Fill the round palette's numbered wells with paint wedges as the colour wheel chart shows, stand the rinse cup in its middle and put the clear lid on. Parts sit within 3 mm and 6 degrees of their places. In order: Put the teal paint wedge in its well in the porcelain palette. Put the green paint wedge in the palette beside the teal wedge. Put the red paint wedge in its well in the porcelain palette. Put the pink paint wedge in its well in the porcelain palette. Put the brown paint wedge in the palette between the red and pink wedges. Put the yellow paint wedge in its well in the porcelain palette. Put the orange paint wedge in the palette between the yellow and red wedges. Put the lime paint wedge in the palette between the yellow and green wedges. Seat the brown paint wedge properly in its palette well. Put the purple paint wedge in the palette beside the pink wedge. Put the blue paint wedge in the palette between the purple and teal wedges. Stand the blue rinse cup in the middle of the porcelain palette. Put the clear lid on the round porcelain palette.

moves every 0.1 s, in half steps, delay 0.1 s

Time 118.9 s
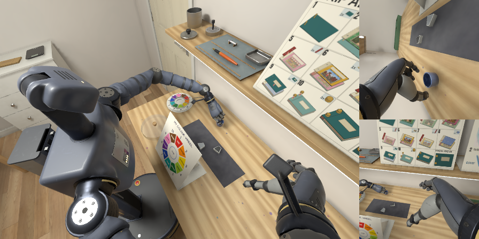C551 R544598286481582554594500534096t515488623i521606624m504606625r487607622l472604602e492620216 L547715419555584501497500600042t515493624i515414625m507457574r490460566l479461559e452642449

hold
hold
L498516504t500497500i500505500
L497532505t500489500i500511500
L497532503t500496500i500504500
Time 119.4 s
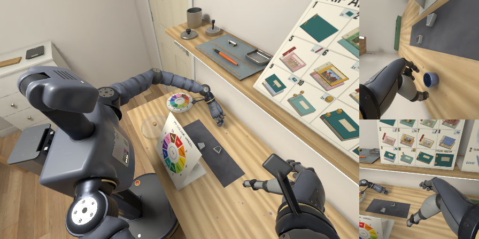C551 R544598286481582554594500534096t515488623i521606624m504606625r487607622l472604602e492620216 L547716420555584501497500600041t515492624i515415625m507457574r490460566l479461559e452643448

L500520500i500502500
L501510502t500498500
L500504500
Lt500496500
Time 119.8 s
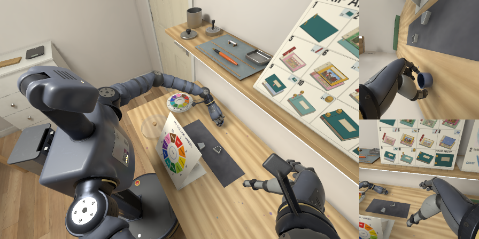C551 R544598286481582554594500534096t515488623i521606624m504606625r487607622l472604602e492620216 L547721420555584501497500600032t515486625i515421625m507457574r490460566l479461559e452646447

L500496500t500499500i500502500
L500486500t501494499i501508499m500500499r500500499l500500499
L498472501t500489498i501512498m500500497r500500497l501500497
L489454509500498500500t500487498i501513498
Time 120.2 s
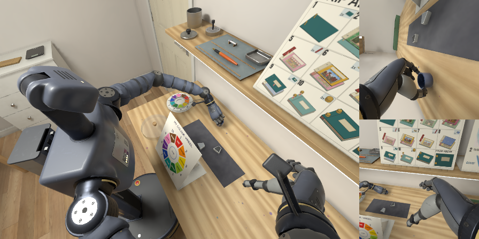C551 R544598286481582554594500534096t515488623i521606624m504606625r487607622l472604602e492620216 L547720420555584501497500600029t515484624i515423625m507457574r490460566l479461559e452645447

L479442518500494500500t500487498i501513498m500500497r500500497l501499497
L458448534500488500500t501487498m500500497r500500497l501500497
L439462549500484500500m500500497l500500498
L424480565500478500500m500500497r500500497l500500498
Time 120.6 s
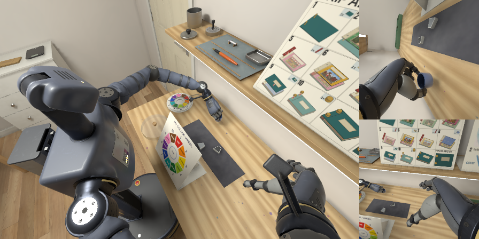C551 R544598286481582554594500534096t515488623i521606624m504606625r487607622l472604602e492620216 L541708426555583505491500600027t515483624i515424625m507457569r491460561l479461555e440636456

L414494571500474500500
L411500574500474500500m500500497r500500497l500499498
L412500573500474500500
L413500574498474501500m500500497r499499498
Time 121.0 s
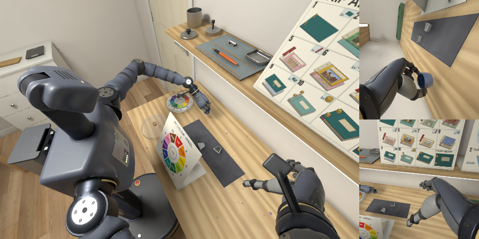C551 R544598286481582554594500534096t515488623i521606624m504606625r487607622l472604602e492620216 L522707441553583516472500596027t515483624i515424625m507457566r491460558l479460553e419631463

L412500575500474500500m500499498l500499499
L412500575500474500500
L411500574500474500500m500499499r500499499l500499499
L411504574500474500500
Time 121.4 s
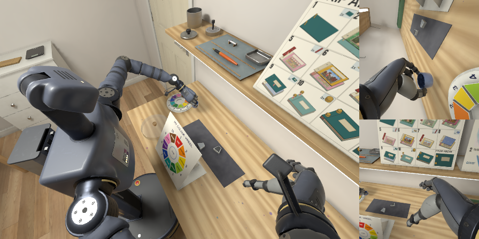C551 R544598286481582554594500534096t515488623i521606624m504606625r487607622l472604602e492620216 L503707457549583526454500589028t515483624i515424625m507456563r490459557l478459551e400625464

L413508574500474500500
L422514566500476500500r500498499
L434518559500480500500
L453516540500486500500e472496495
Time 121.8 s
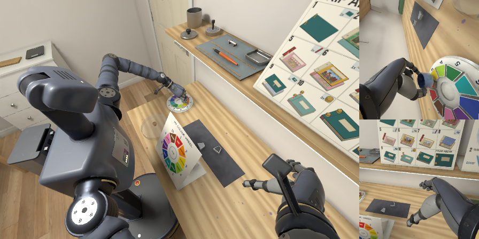C551 R544598286481582554594500534096t515488623i521606624m504606625r487607622l472604602e492620216 L486708471544583533440500580028t515483624i515424625m507455563r490458556l478459551e390621462

L471512525501492502500e485502497
L486512512501496502500e497504500
L497512503e505502503
L500508500e505502503
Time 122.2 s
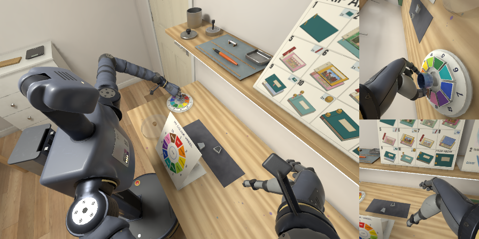C551 R544598286481582554594500534096t515488623i521606624m504606625r487607622l472604602e492620216 L479712477541583537434500575028t515483624i515424625m507455563r490457556l478459551e386621461

Le501502502
hold
hold
hold
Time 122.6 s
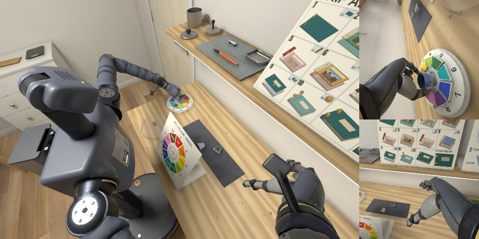C551 R544598286481582554594500534096t515488623i521606624m504606625r487607622l472604602e492620216 L479713477541583537434499575028t515483624i515424625m507455563r490457556l478459551e387621461

L502500499
L502504499494500505500
L503512497486500515500
L502516499483500517500
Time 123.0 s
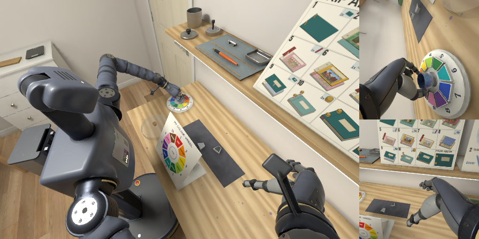C551 R544598286481582554594500534096t515488623i521606624m504606625r487607622l472604602e492620216 L479713477539586534434500575028t515483624i515424625m507455563r490457556l478459551e387621461

L503516500486500515500
L504512505492500509500
L509506508
L507502505503500497500
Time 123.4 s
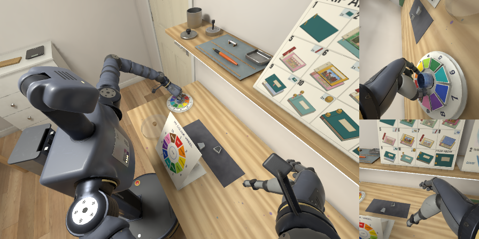C551 R544598286481582554594500534096t515488623i521606624m504606625r487607622l472604602e492620216 L480717477531591526434501575028t515483624i515424625m507455563r490457556l478459551e393623463

L500504497509500489500
L495508494513500484500
L492510494513500484500
L493508495511500488500
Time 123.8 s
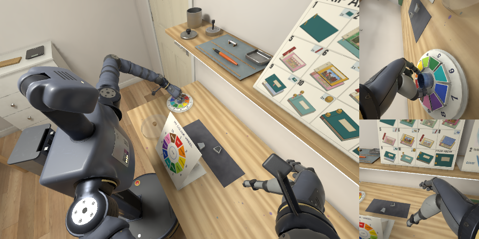C551 R544598286481582554594500534096t515488623i521606624m504606625r487607622l472604602e492620216 L480718477538587532434501575028t515483624i515425625m507455563r490457556l478459551e392623462

L496508498
L500504500
hold
hold
Lt501490499i501509499
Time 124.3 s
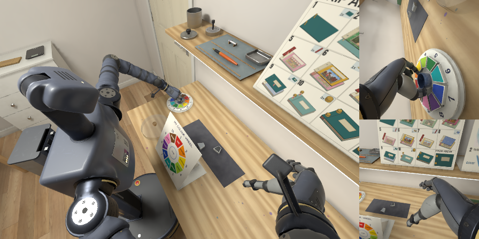C551 R544598286481582554594500534096t515488623i521606624m504606625r487607622l472604602e492620216 L479719477541584536434500575028t515483624i515424625m507455563r490457556l478459551e391623462

L500500500t500497500i500503500
Lt500501500i500499500
Lt500502500i500498500
L500498500t500503500i500497500
L500494500t500504500i500496500
L500484500t500506500i500494500m500501505r500502504l500500503
L499472498m500502507r500501503l500501503
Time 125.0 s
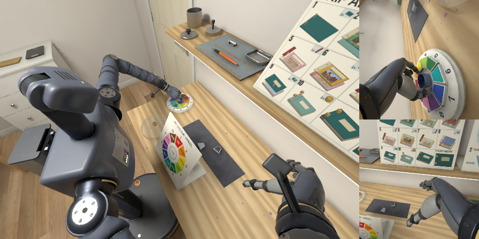C551 R544598286481582554594500534096t515488623i521606624m504606625r487607622l472604602e492620216 L479718477541584535434500575035t515488624i515420625m507455563r490457556l478459551e390622462

L491452489500506500500m500501508r500502506l501502506
L481438477500514500500m500500506r500501504l500501503
L463444453498526501500i500499500m500499504r500500504l500500503
L446458431498536501500r500500502l500500502e443476480
